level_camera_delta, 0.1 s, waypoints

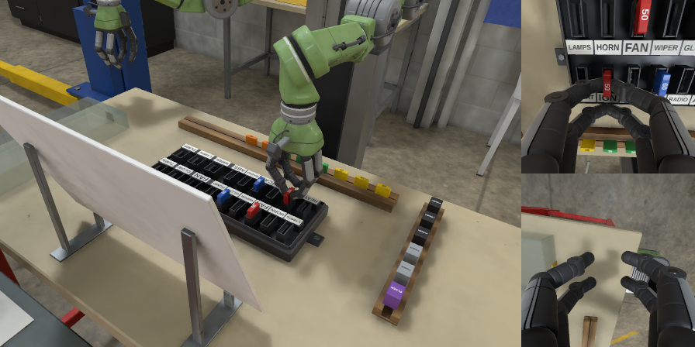R -383 413 1081, 0 100 0, 39 0 92, 32, tips 18 -24 146, 18 24 146, -18 24 146, -18 -24 146. L 81 465 590, 4 100 -2, -82 4 57, 1, tips 18 7 145, 18 -10 145, -18 -5 145, -18 3 145. Base. Camera 530, 2 59 80, 100 -4 0

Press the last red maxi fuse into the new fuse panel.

R500500500500501500501t500500500i500500500m500500500r500500500 L500519501500500500499t501463472i500550453m500548452r500453450 B500501501
